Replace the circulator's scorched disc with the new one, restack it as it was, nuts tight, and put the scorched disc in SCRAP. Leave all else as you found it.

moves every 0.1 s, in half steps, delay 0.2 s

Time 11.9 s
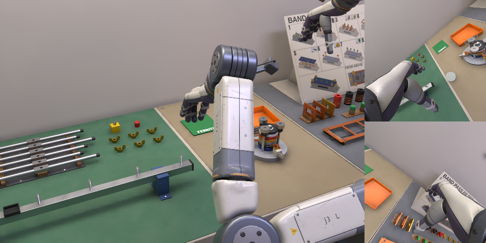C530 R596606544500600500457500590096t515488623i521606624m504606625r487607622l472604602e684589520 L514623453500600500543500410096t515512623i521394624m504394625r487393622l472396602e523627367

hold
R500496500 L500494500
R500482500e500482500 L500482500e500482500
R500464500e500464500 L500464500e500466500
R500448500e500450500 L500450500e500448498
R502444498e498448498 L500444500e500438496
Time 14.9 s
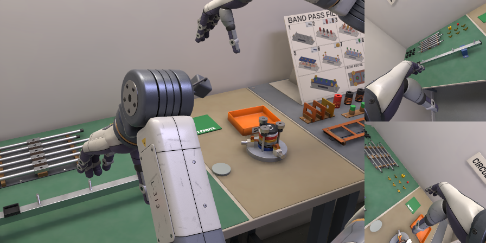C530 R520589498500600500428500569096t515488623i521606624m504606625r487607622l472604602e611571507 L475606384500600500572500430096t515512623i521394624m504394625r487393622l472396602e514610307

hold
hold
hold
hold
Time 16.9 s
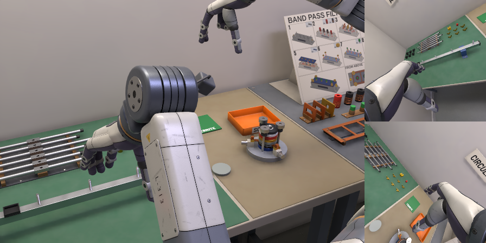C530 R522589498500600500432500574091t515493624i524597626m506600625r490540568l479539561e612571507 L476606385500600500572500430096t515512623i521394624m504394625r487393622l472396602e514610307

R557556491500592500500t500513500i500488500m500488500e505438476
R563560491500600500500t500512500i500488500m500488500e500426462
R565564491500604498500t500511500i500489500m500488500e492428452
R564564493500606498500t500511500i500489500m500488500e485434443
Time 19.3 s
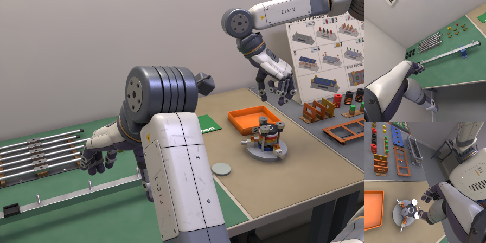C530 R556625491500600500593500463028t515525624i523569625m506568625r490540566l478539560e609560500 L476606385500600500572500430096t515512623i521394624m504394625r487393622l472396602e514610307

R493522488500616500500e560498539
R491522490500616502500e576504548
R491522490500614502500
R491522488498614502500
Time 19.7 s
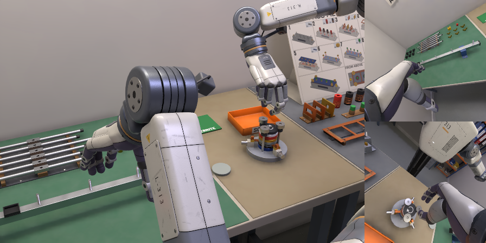C530 R554629489501600501537500407028t515525624i523569625m506568625r490540566l478539560e617562506 L476606385500600500572500430096t515512623i521394624m504394625r487393622l472396602e514610307

R493520488500610502500e585486528
R493518488500604502500e577486520
R494514490500584504500e558486511
R494510492500562504500e536478500
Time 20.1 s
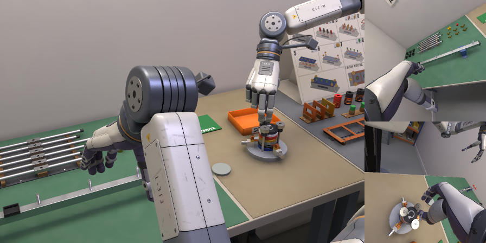C530 R553634487502600500461501408028t515525624i523569625m506568625r490540566l478539560e633560513 L476606385500600500572500430096t515512623i521394624m504394625r487393622l472396602e514610307

R496506496500534502500
hold
hold
R500500500
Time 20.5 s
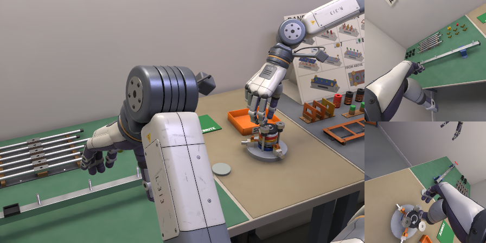C530 R552636486500600499430500428028t515525624i523569625m506568625r490540566l478539560e641556514 L476606385500600500572500430096t515512623i521394624m504394625r487393622l472396602e514610308

hold
R502502500
R504506502
R506510504502500500500
R504510504
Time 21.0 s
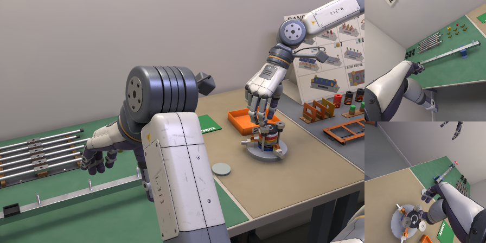C530 R552636486500600500430500428028t515525624i523569625m506568625r490540566l478539560e641556514 L476606385500600500572500430096t515512623i521394624m504394625r487393622l472396602e514610308

R502510502
R502512500
R502514500
R500512500
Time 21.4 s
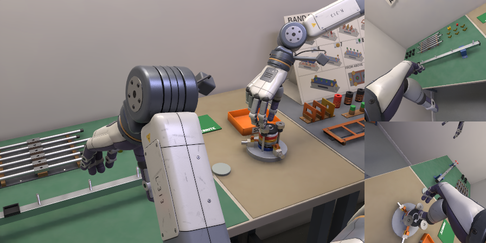C530 R552638486500600500430500428028t515525624i523569625m506568625r490540566l478539560e641557514 L476606385500600500572500430096t515512623i521394624m504394625r487393622l472396602e514610308

R500512500
R500512500
R500514500
R500512500
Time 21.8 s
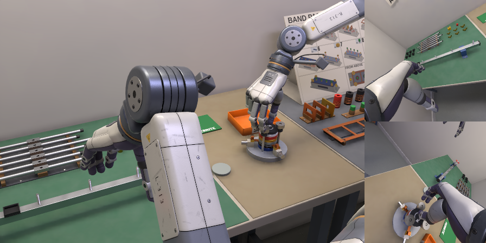C530 R553640486500600500430500428028t515525624i523569625m506568625r490540566l478539560e640558515 L476606385500600500572500430096t515512623i521394624m504394625r487393622l472396602e514610308

R500512500
R500512500
R500512498
R500512500
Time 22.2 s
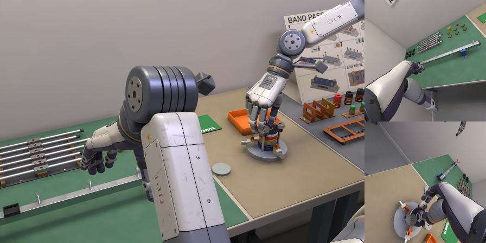C530 R553643486500600500430500428028t515525624i523569625m506568625r490540566l478539560e640559515 L476606385500600500572500430096t515512623i521394624m504394625r487393622l472396602e514610308

R500500500
hold
hold
hold
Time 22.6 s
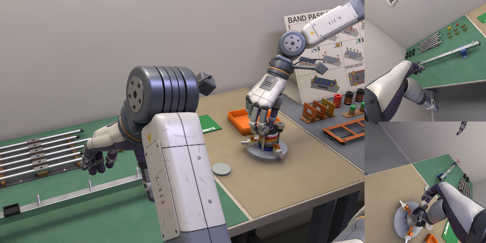C530 R553643486500600501430501428028t515525624i523569625m506568625r490540566l478539560e639559515 L476606384500600500572500430096t515512623i521394624m504394625r487393622l472396602e514610308

hold
hold
Rt500504500i500496500m500496500
R500498500500498500500
R500498500500496500500m500496500
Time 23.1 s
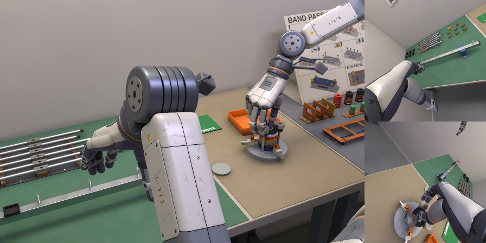C530 R552643486500600500430500428028t515525624i523569625m506568625r490540566l478539560e640560515 L476606385500600500572500430096t515512623i521394624m504394625r487393622l472396602e514610308

R498498500t500504500i500496500m500496500
R498498500500496500500i500496500m500496500
R500500500500496500500t500499500m500495500
R500500500500492500500t500504499i500499499m500498499
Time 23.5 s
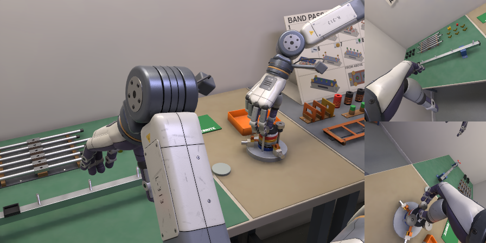C530 R552643486500600500432500427021t515529624i523565625m506564625r490540566l478539560e639560515 L476606385500600500572500430096t515512623i521394624m504394625r487393622l472396602e514610308

R500500502500486500500t501514496i499495498m500495497r500500497l501500498
R500500502500472500500t501519494i499493497m500493496
R500500500500460500500i499493498r500500497l501500497
R500500500500442500500t500516495i499492498m500492497r500500497l501500497
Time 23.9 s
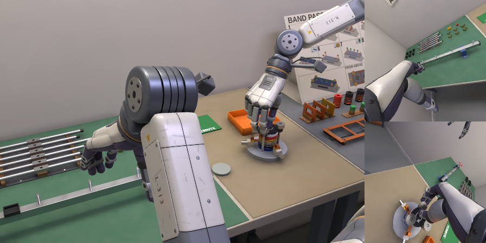C530 R552643486500600501436501423018t516530624i523563625m506562625r490540566l479539560e639561516 L476606384500600500572500430096t515512623i521394624m504394625r487393622l472396602e514610308

R500498498500426500500t500516495r500500497
R500500498500410500500r500500497l501500498
R500500498500398500500t500517495r500500497l500500498
R500500500500390498500t500520493i499491497m500491496l500500498
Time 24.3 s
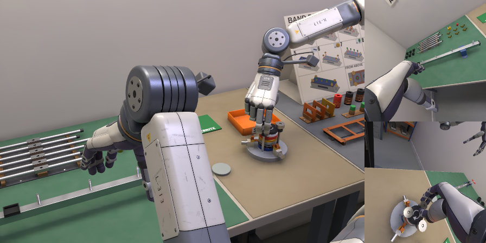C530 R552643486500600501469500405016t516531624i524563625m506562625r490540562l479539556e633568517 L476606385500600500572500430096t515512623i521394624m504394625r487393622l472396602e514610308

R500500500500390498500t500522492i498489496m500489495r500501497l500500498e412520458
R500500498500388498500t500523491l500501498
R502500498500388500500r500501498
R502500500502388500500r500501498
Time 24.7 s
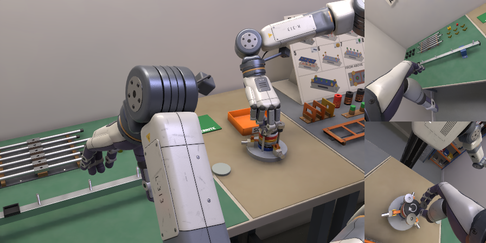C530 R552643486499600500541500409015t516531624i524562625m506562625r490540559l479539554e616575512 L476606385500600500572500430096t515512623i521394624m504394625r487393622l472396602e514610308

R502500500502390500500e454488458
R500498500502390498500r500501499l500501499
R500498500502388498500
R502500500500390500500
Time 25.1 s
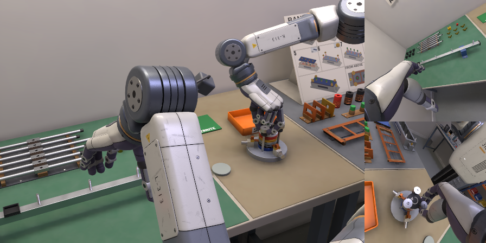C530 R552643486499600499593501463015t516531624i523562625m506562625r490541557l479540552e604575503 L476606385500600500572500430096t515512623i521394624m504394625r487393622l472396602e514610307

R502500500500390500500r499501499l500501499e504466490
R502498500500388500500
R500498500500388500500
R500500500500390500500
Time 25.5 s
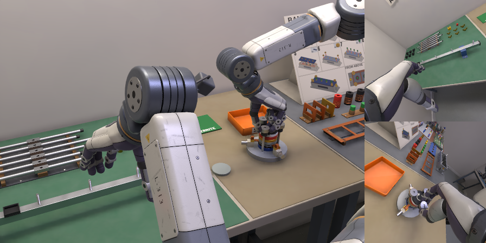C530 R552643486500600499592500538015t515531624i523562625m506562625r490542556l478541551e602571499 L476606385500600500572500430096t515512623i521394624m504394625r487393622l472396602e514610307

R500498502500390500500
R500498502500392500500
R500500502500390500500e562474533
R500500502500390500500
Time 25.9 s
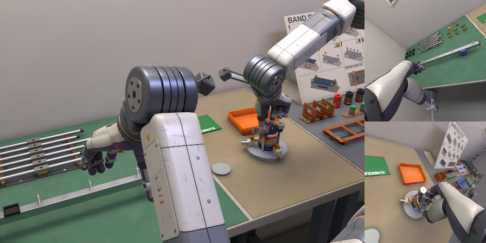C530 R552643486500600500547500588015t515531624i523562625m506562625r490542556l478542551e608564501 L476606385500600500572500430096t515512623i521394624m504394625r487393622l472396602e514610308

R500498502500390500500
R500498502500390502500
R500500500500390502500e596510547
R500500500500390500500
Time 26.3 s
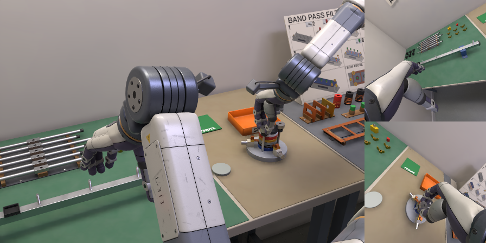C530 R552643486501600500464500593015t515531624i523562625m506562625r490542556l478542551e622561509 L476606384500600500572500430096t515512623i521394624m504394625r487393622l472396602e514610308

R500500500500392500500
R500500502498404500500
R500498502498422500500e547508512
R498498500500454502500
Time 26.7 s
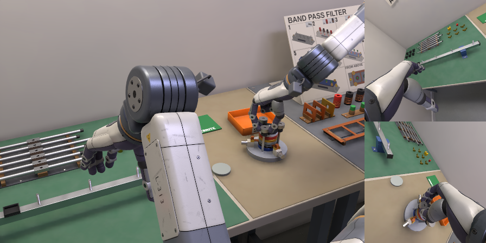C530 R552643486501600501409500542015t515532624i523562625m506562625r490542556l478542551e640564517 L476606385500600500572500430096t515512623i521394624m504394625r487393622l472396602e514610308

R498500500500482502500
hold
hold
hold
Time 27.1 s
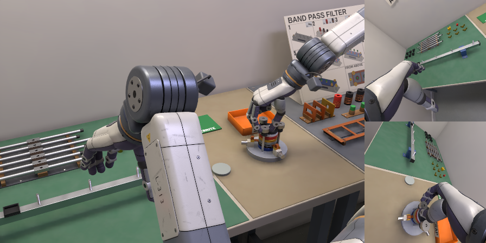C530 R552643486500600501400500507015t515531624i523562625m506562625r490542556l478542551e647565519 L476606385500600500572500430096t515512623i521394624m504394625r487393622l472396602e514610307

R498498500500512500500t501512497i499495499m500494498
R498496500500526500500t500501500i500500501m500499500
R500496500500550500500t500498500i500502500m500502500
R500498500500574498500t500497500i500504500m500504500e453482484
